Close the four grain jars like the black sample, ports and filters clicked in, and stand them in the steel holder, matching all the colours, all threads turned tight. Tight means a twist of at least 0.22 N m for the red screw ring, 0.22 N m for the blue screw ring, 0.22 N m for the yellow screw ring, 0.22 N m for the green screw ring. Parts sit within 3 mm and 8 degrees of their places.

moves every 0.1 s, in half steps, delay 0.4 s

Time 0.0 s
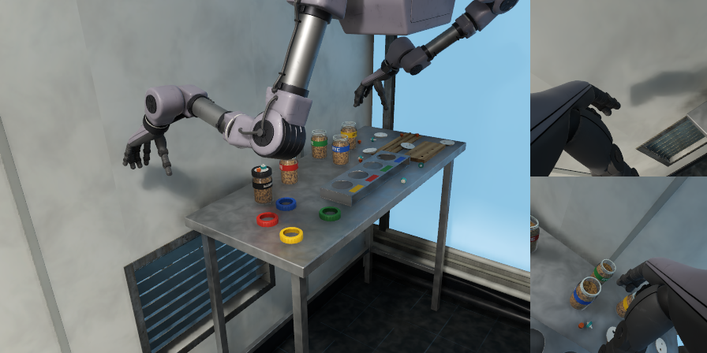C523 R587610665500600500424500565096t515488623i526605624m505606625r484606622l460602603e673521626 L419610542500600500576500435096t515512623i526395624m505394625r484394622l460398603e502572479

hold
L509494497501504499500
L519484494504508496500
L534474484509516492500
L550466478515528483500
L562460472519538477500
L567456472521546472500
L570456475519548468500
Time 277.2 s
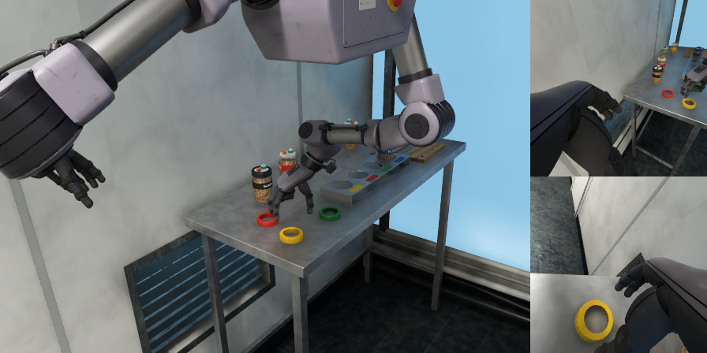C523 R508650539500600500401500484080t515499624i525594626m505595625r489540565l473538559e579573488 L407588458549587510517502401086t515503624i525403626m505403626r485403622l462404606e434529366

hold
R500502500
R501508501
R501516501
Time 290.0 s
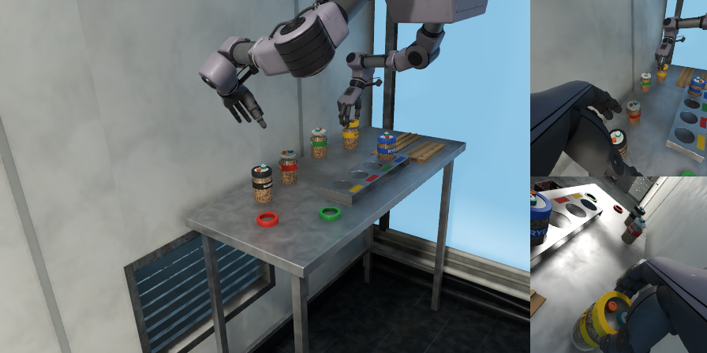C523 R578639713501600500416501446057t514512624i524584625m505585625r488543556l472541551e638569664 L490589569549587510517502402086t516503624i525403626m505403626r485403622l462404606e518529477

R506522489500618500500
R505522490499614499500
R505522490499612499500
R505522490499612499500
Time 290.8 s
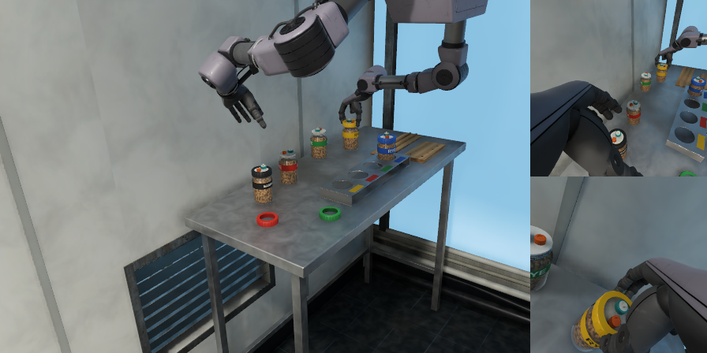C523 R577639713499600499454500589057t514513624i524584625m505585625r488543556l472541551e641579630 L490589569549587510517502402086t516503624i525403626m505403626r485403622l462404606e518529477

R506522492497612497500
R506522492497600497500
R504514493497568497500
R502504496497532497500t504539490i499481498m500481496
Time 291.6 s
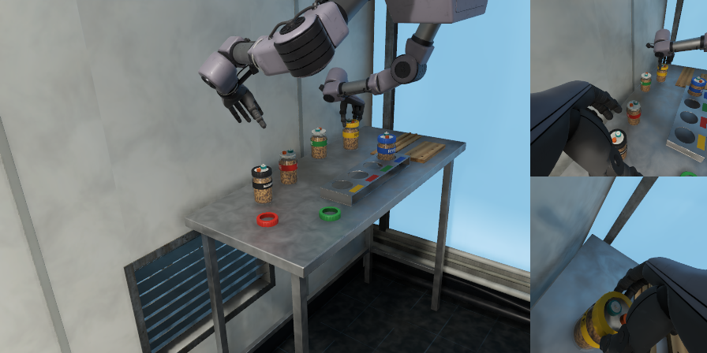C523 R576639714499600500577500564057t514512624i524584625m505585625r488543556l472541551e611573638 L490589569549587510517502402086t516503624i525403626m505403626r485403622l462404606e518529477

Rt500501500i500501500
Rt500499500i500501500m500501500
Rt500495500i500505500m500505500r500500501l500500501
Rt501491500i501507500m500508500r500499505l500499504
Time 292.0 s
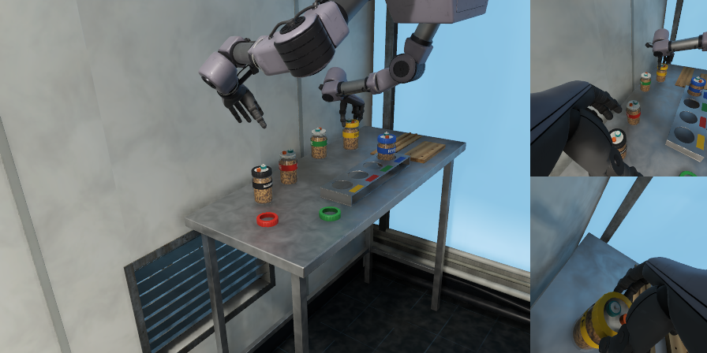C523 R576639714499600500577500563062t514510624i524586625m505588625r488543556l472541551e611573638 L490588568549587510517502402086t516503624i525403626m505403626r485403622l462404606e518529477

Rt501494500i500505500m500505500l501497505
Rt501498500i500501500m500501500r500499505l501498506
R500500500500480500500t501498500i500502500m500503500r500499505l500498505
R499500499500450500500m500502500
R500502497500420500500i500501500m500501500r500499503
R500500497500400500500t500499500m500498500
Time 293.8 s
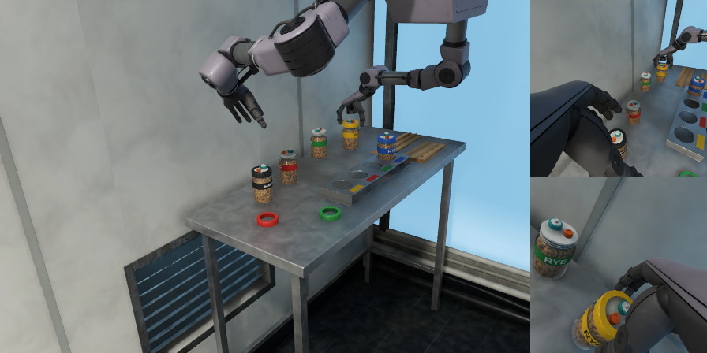C523 R577640713502600500409501541078t515500624i525593625m505594625r489540566l473537559e649576645 L490589568549587510517502402086t516503624i525403626m505403626r485403622l462404606e518529477

R498498504497388500500
R497498503497384500500t500501500i500499500m500499500
R496496501497394500500t500505500i500496500m500496500
R497496500497408497500t500506500i499494500m500495500
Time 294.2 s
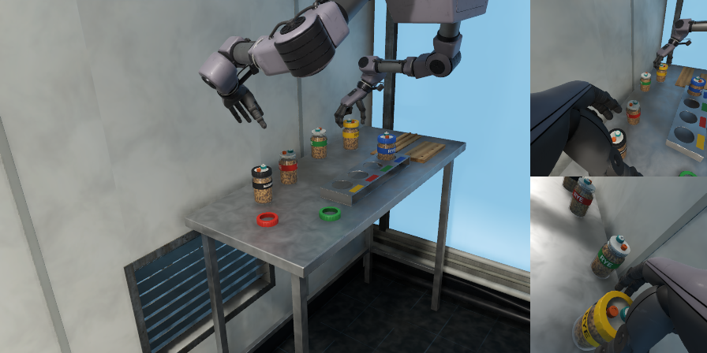C523 R578640713501600501408501461078t515500624i525593625m505594625r489540566l473537559e640570662 L490589569549587510517502402086t516503624i525403626m505403626r485403622l462404606e518529477

R499496499497438497500t500506500i499494500m500495500
R499494499499470499500t500505500i499494500m500495500
Rt500505500i499495500m500495500
Rt500505500i499495500m500495500
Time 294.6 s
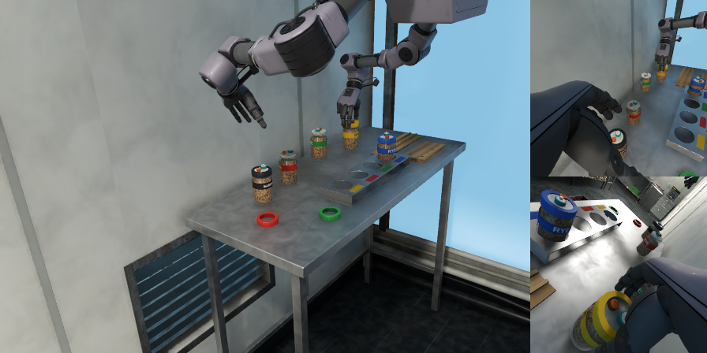C523 R577640714499600501462501408074t515503624i525591625m505592625r489540566l473537559e615559673 L490589568549587510517502402086t516503624i525403626m505403626r485403622l462404606e518529477

Rt500499500i500499500m500495500
Rt500501500m500500501
Rt501517499i499492500m500494499r500500499l500500499
Rt502533495i499485499m500487497r500500497l500500498
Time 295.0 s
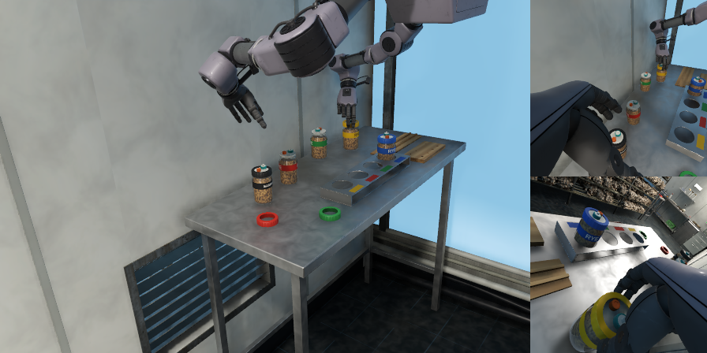C523 R577639713500600500481500402062t515508624i524584625m505585625r489540566l473537559e610556675 L490589568549587510517502402086t516503624i525403626m505403626r485403622l462404606e518529477

Rt503542490i498479497m500481495l500500497
Rr500500497
Rt504541489i498477496m500479495r500500497l500500498
R500504500l500500498
R502510496r500500497l500500498
R503514494
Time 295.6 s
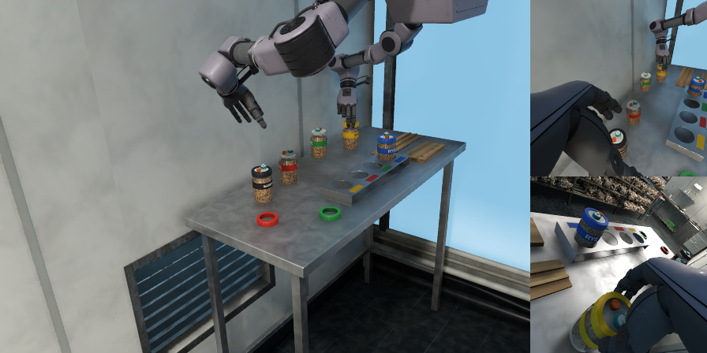C523 R577639713500600500481500402058t514511624i524583625m505584625r489540563l473537556e610556675 L490589568549587510517502402086t516503624i525403626m505403626r485403622l462404606e518529477

R506518492r500501497l500501498
R506520492500520500500
R506520492501550499500
R506520492501580499500i498478497r500501499l500501498
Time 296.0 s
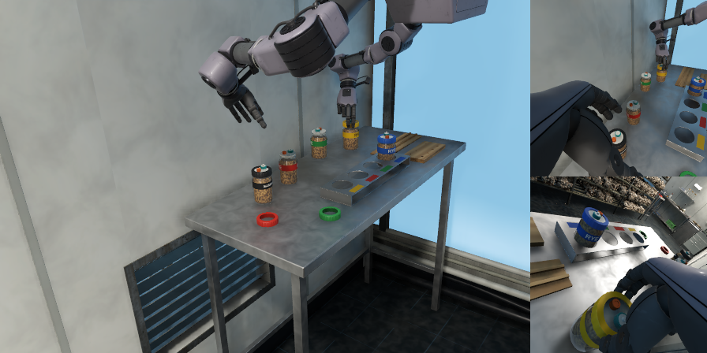C523 R577640713500600500481500402058t514511624i524583625m505583625r489540559l473537554e610555675 L490589569549587510517502402086t516503624i525403626m505403626r485403622l462404606e518529477

R506520492500600500500
R506520492500612500500
R504520493500616500500r500501499l500501499
R504520493500614500500
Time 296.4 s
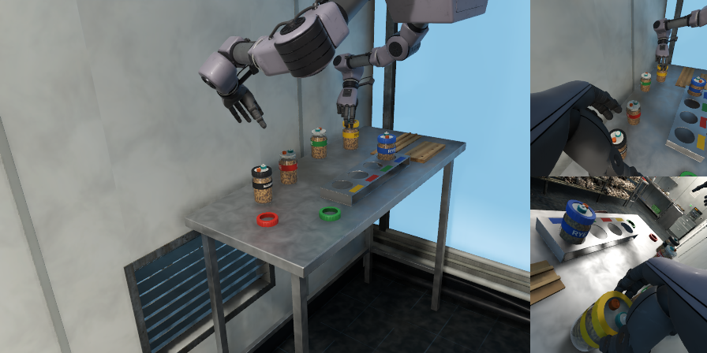C523 R577640713501600501451501413057t514511624i524583625m505583624r488541557l473538552e621563671 L490589569549587510517502402086t516503624i525403626m505403626r485403622l462404606e518529477

R504520493500614500500
R504520493500614500500
R506520495500616500500
R506520495500614500500
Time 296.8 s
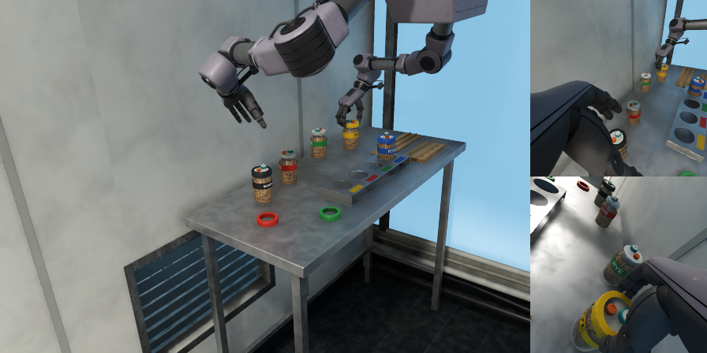C523 R577640713501600500403501474058t514511624i524583625m505583624r488543556l472540551e644572658 L490589569549587510517502402086t516503624i525403626m505403626r485403622l462404606e518529477

R506520495500608500500
R504520493500608497500
R504520493500610497500
R504520493499614499500
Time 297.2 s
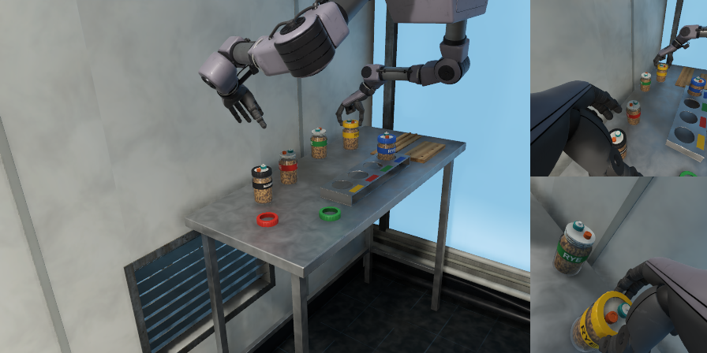C523 R577640713500600499415500553058t514511624i524583625m505583624r488543556l472540550e648577640 L490589569549587510517502402086t516503624i525403626m505403626r485403622l462404606e518529477

R506520492499612499500
R506520492497612497500
R506520492497614497500
R506520492499608496500
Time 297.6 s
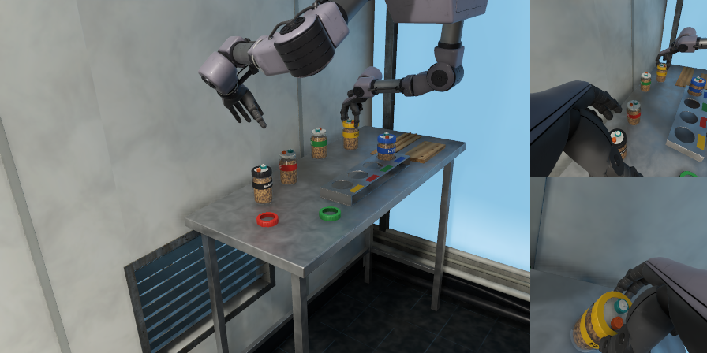C523 R577640714498600500479500598058t514510624i524583625m505583624r488543556l472540550e635579628 L490589569549587510517502402086t516503624i525403626m505403626r485403622l462404606e518529477

R506520492499594496500
R506514495497568497500
R503504497497534500500
R501500499t502522497i499489499m500490498
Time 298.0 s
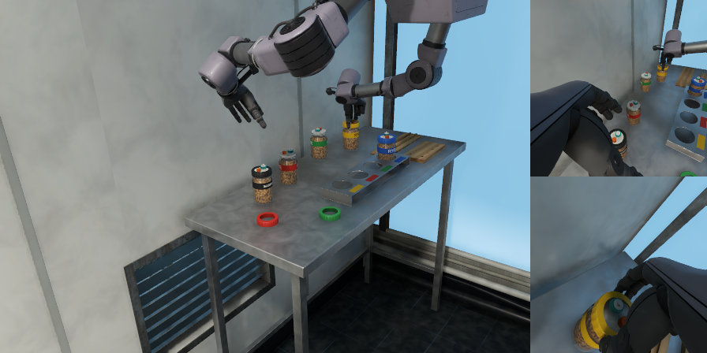C523 R577640714499600501555500584058t514510624i524583625m505583624r488543556l472540550e618576633 L490589569549587510517502402086t516503624i525403626m505403626r485403622l462404606e518529477

R500500500t501500500i500499500m500499500
R500500500499500499500t500499500i500501500m500501500
hold
Rt500501500i500501500m500501500
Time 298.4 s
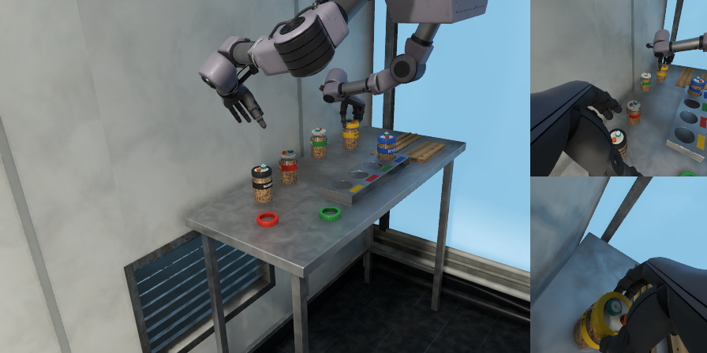C523 R577640714499600501577500563058t513510624i524583625m505583625r488543556l472540550e611573638 L490589568549587510517502402086t516503624i525403626m505403626r485403622l462404606e518529477

Rt500501500i500501500
Rt500496500i500505500m500505500
Rt501493500i501507500m500509500r500498505l500499504
Rt501494500i500505500m500507500r500499505
Rt501499500i500501500m500502500r500499505l500499504
R500500500500484500500t501499500i500502500m500501500r500499505l500499505
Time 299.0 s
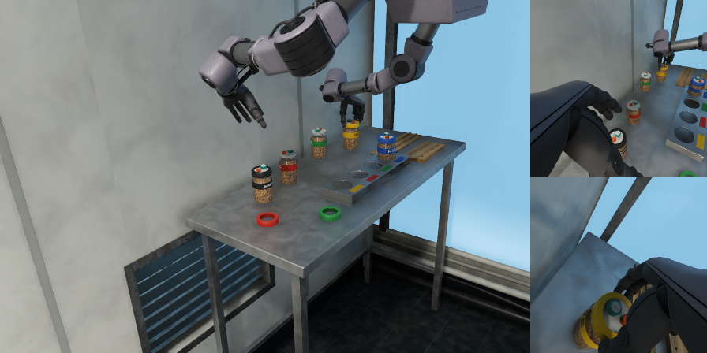C523 R577640714500600500577500563063t514507624i524585625m505585625r488543556l472540550e611573639 L490588568549587510517502402086t516503624i525403626m505403626r485403622l462404606e518529477

R500500500500452500500t500498500i500503500m500502500r500499505
R499502499500422500500i500502500m500502500r500499504l500499504
R499502499500402500500m500500501
R500500500501392501500
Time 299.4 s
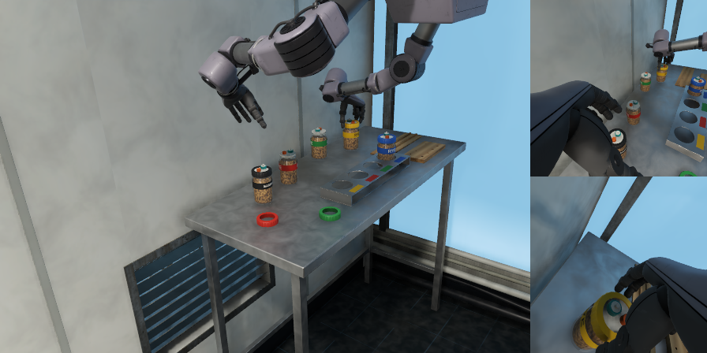C523 R577640714500600500577500564075t515502624i525591625m505592625r488541561l473539555e612574638 L490588568549587510517502402086t516503624i525403626m505403626r485403622l462404606e518529477

R501498499501386501500m500499500
R501498499501386501500
R499498501500386503500t500501500
R500498500500388503500
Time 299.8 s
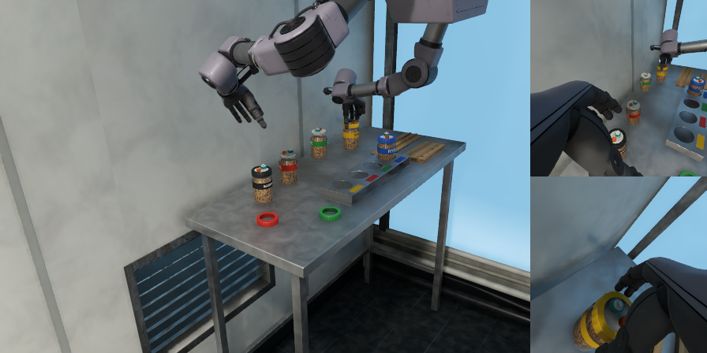C523 R576640714500600499529501596079t515500624i525593625m505594625r489540566l473538559e626578630 L490588568549587510517502402086t516503624i525403626m505403626r485403622l462404606e518529477

R500496500500388503500
R500498500499386501500
R499498501499384501500
R497496500499386501500
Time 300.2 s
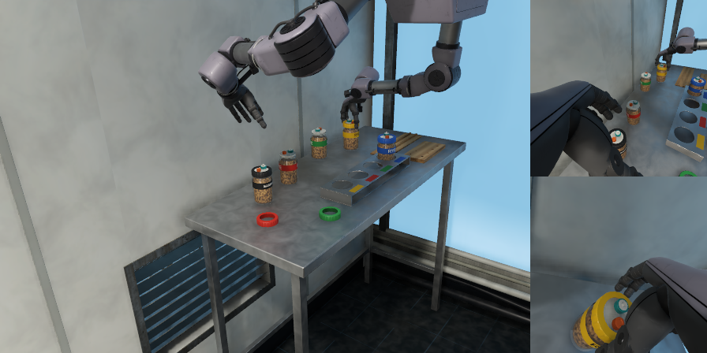C523 R577640714501600499450501587078t515500624i525593625m505593625r489540566l473538559e642579632 L490589568549587510517502402086t516503624i525403626m505403626r485403622l462404606e518529477

R500496500497388503500
R499496501497386503500
R500496503497386503500
R499498501497386500500
